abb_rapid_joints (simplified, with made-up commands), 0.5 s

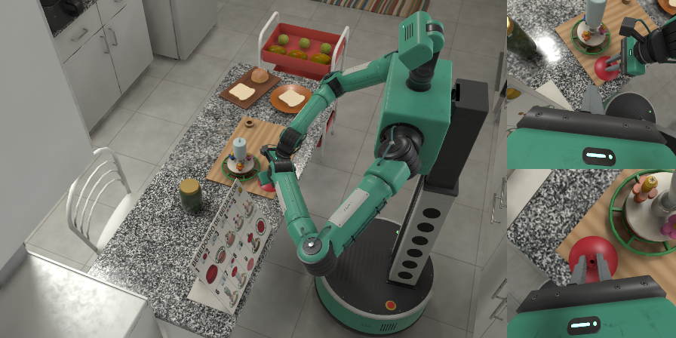R joints 47 21 -80 99 -145 67 33, 533 42 47, 31 30 -90, 70 -72 0, 21. L joints 61 61 -80 125 -118 52 15, 510 180 201, 34 -44 -83, -78 -62 1, 0. Torso joints 712. Base. Camera 212 1365 1647, 19 -63 -75, -96 -27 -1
T_ROB_R: MoveAbsJ [46.7,20.8,-79.6,98.7,-144.5,67.4,32.8], v10, fine, tool0;
T_ROB_R: g_MoveTo 20.6;
T_ROB_L: MoveAbsJ [60.7,61.4,-79.7,125.2,-118.2,52.1,14.9], v10, fine, tool0;
T_ROB_L: g_MoveTo 0.0;
Set_torso [711.9];
Set_base [0.0,0.0,0.0];

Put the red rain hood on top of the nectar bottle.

T_ROB_R: MoveAbsJ [47.6,20.9,-79.0,100.2,-143.5,69.3,33.1], v40, fine, tool0;
T_ROB_R: g_MoveTo 15.6;
T_ROB_L: g_MoveTo 0.4;
Set_base [0.0,0.1,0.0];
